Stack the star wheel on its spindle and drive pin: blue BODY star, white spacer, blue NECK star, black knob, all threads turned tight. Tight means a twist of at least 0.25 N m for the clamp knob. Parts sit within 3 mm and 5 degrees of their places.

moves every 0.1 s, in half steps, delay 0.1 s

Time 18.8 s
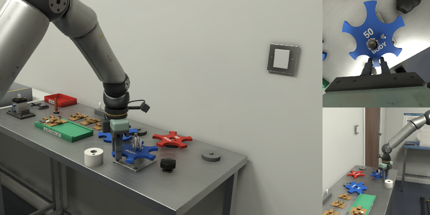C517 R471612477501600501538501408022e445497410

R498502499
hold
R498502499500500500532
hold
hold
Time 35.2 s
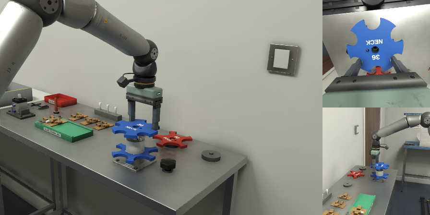C517 R490591490500600500421500561087e437500424

hold
R499500502
R499506502
R499520502
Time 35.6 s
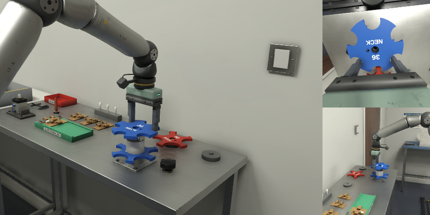C517 R490591490500600500421500561087e437500424

R500526500
R500522500499500502500
R500516500
R500514500
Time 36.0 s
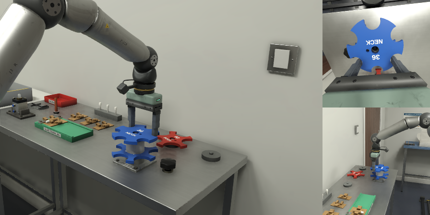C517 R490596490499600500421500561087e438502426

R502512501
hold
hold
R501500503501500498515
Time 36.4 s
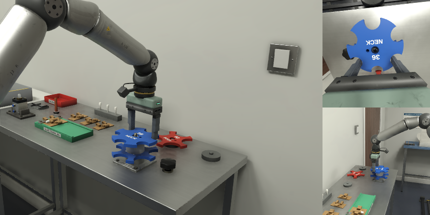C517 R490598490499600499421500561087e438502426

hold
hold
hold
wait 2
R504474495500498500500
